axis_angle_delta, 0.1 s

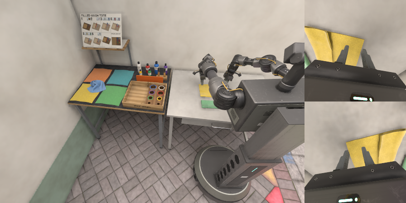R 636 -33 826, -5 13 -99, -99 12 6, 39. L 662 188 825, -9 -11 -99, 99 -13 -7, 39. Base. Camera -506 628 1855, 67 5 -74, 1 -100 -6

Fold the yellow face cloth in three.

right position: 0.6 0.0 -0.7; rotation: 0.55 0.84 -0.04 0.3
left position: 0.7 0.1 -0.7; rotation: 0.49 -0.86 0.16 0.4
base: 0.0 0.0 0.0
